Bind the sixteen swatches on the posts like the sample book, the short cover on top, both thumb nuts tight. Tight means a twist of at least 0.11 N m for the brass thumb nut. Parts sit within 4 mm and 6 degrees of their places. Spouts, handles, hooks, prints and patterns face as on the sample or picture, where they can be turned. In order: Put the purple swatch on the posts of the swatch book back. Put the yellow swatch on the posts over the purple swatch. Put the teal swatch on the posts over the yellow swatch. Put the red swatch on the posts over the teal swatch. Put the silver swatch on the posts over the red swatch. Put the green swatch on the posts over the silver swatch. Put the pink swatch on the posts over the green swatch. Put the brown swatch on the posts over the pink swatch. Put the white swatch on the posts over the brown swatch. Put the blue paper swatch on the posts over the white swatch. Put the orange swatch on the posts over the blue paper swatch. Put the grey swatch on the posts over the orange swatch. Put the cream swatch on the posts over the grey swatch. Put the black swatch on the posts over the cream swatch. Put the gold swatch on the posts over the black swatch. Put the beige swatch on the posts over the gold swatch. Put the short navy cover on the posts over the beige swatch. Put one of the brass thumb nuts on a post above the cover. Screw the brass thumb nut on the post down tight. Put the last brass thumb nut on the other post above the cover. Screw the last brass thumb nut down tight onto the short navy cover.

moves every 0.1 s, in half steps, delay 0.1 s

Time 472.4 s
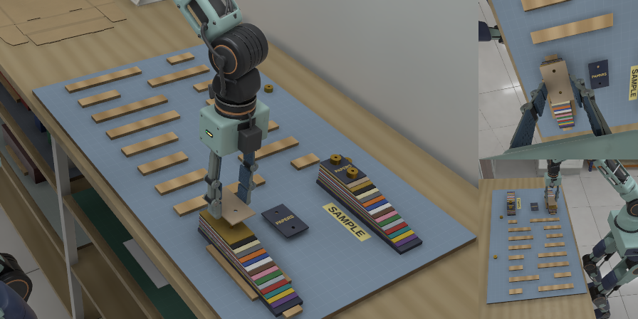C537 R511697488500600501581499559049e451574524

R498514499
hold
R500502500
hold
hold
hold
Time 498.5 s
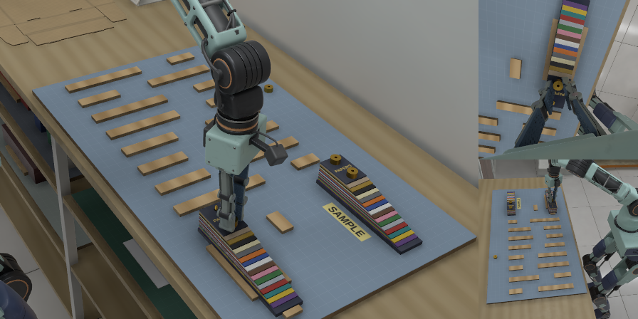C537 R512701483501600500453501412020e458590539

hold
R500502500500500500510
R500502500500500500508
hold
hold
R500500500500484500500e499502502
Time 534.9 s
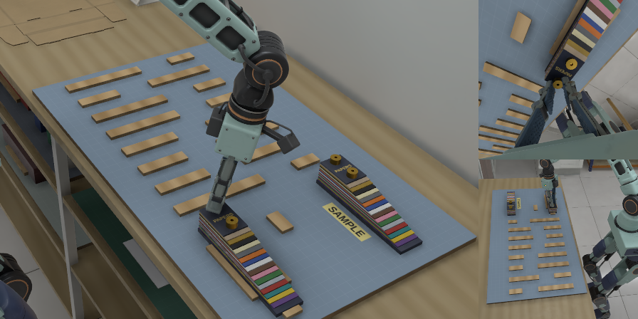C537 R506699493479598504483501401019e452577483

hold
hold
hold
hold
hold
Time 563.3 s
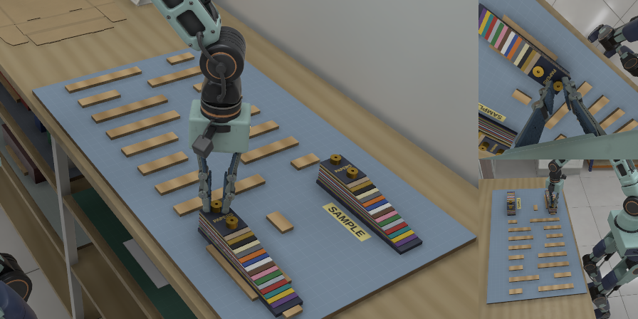C537 R506701493501600500401501515019e446567497

R500500500500604500500
R500500500500602500500
R500500500500602500500
R500500500500602500500
R500500500500602500500e505506541
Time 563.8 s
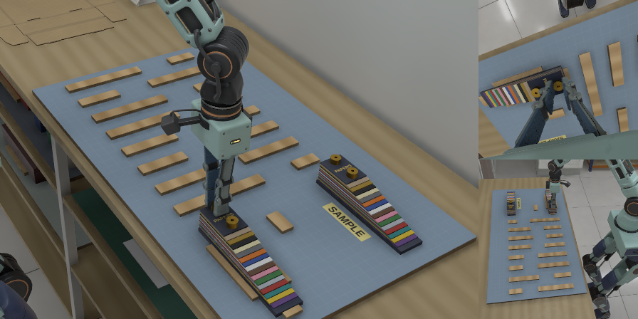C537 R506701493501600501458500591019e447567507

R500500500500602500500
R500500500500602500500
R500500500500602500500
R500500500500602500500
R499500497500604500500
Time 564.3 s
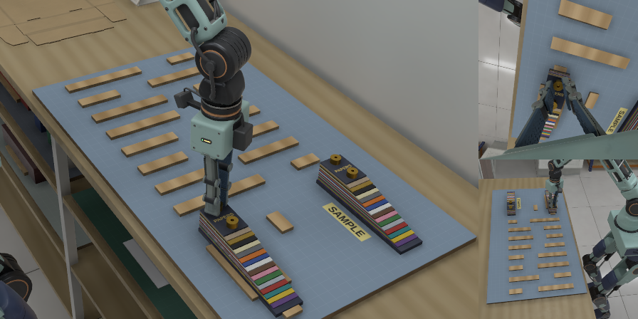C537 R506701493501600501552499585019e448569517

R499500497500604500500
R500500500500602500500
R500500500500604500500
R500500500500604500500
R500500500498604499500
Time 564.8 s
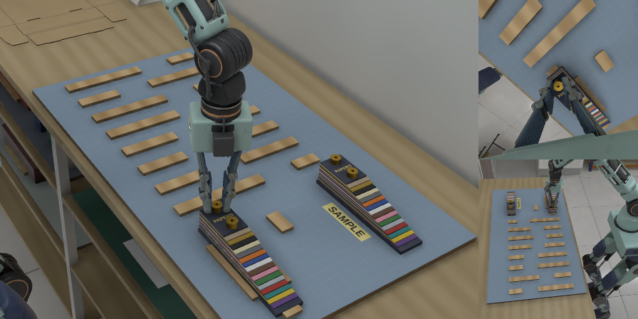C537 R506701493501600501600499504019e450573527

R498500499500602500500
R498500499500602500500
R500500500500600500500
R500500500500584500500
R500500500500568500500e504520531
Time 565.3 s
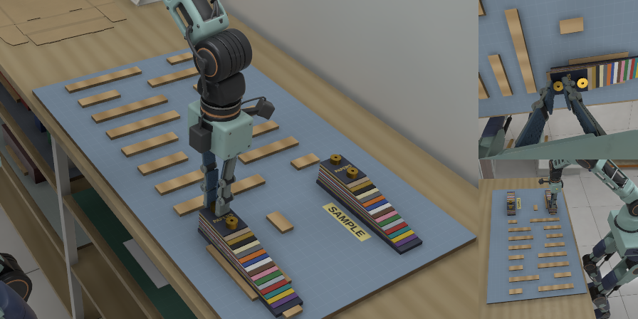C537 R506701493501600501559500419019e451578536

R500500500500550500500
R499500502498538499500
R499500502500532500500
R500500500500530500500
R500500500500530500500
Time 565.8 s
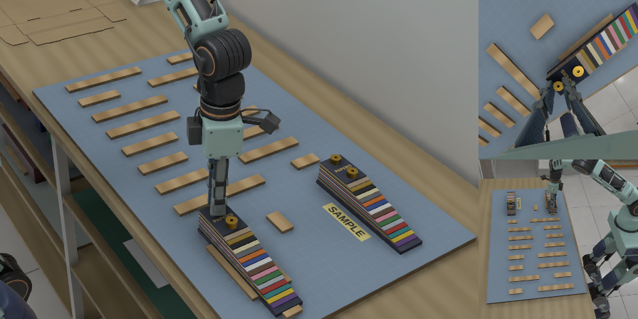C537 R506701493501600500515500401019e452582542

R500500500500530500500
R500500500500532500500
R500500500500532500500
R500500500500530500500
R500500500500530500500
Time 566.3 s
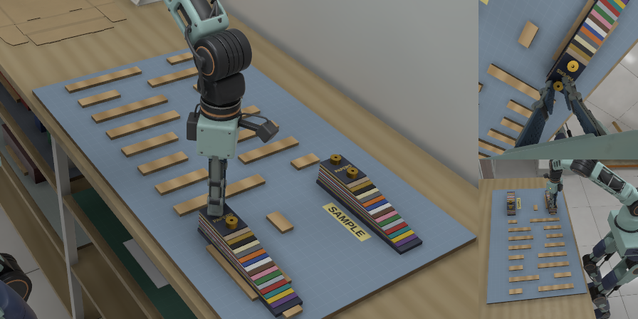C537 R506701493501600500485500401019e452584544

R500500500500524500500
R500500500500516500500
R500500500500512500500
R500500500500510500500
R500500500500496500500
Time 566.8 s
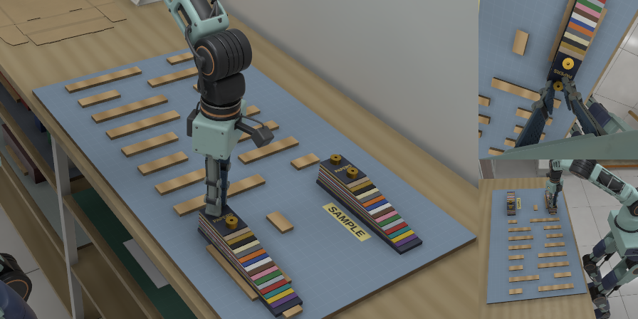C537 R506701493501600500467500406019e452586546

hold
hold
hold
hold
R500500500500500500513
hold
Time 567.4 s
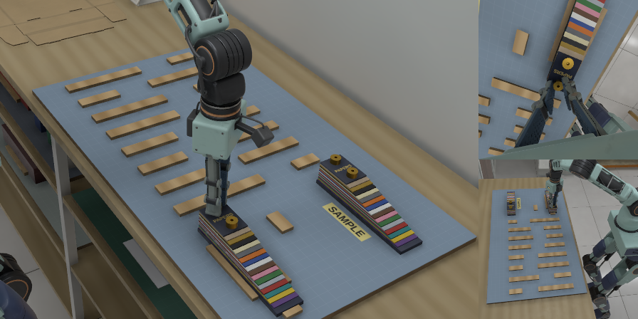C537 R506701493501600500468500405019e452585545

hold
R500500500500498500500
hold
hold
R500498500
R500492500
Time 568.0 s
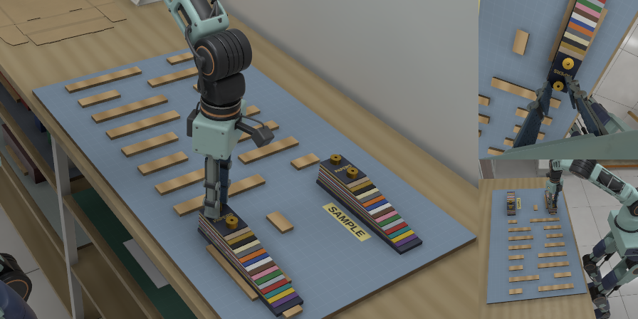C537 R506701493501600500468500405032e452585545

R500480500
R500460500
R500440500
R500426500
R500424500
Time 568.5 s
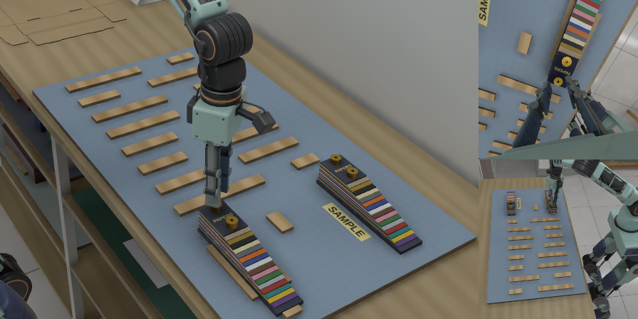C537 R506693493501600500468500405032e449581545

R500432500
R500448500
R500470500
R500488500
R500496500
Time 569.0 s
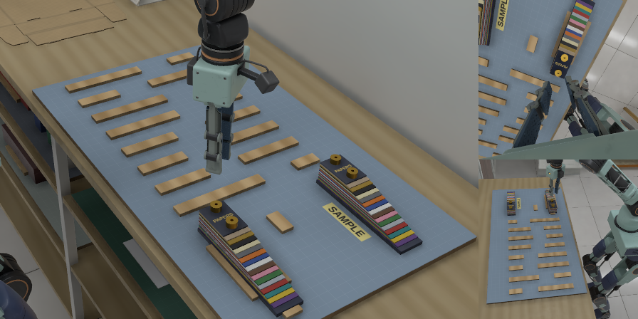C537 R506677493501600500468500405032e442574545

hold
hold
hold
hold
hold
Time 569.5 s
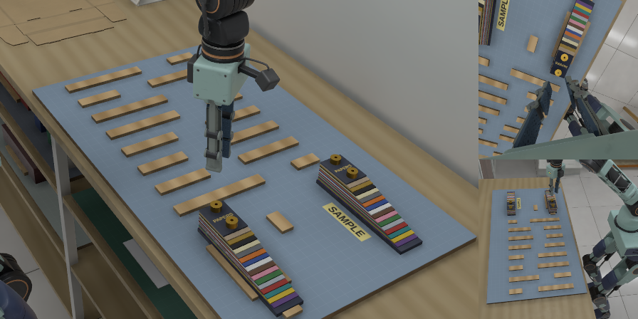C537 R506676493501600500468500405032e442574545

hold
hold
hold
hold
hold
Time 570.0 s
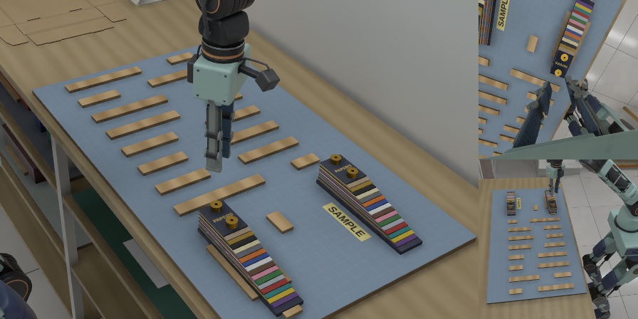C537 R506676493501600500468500405032e442574545

done
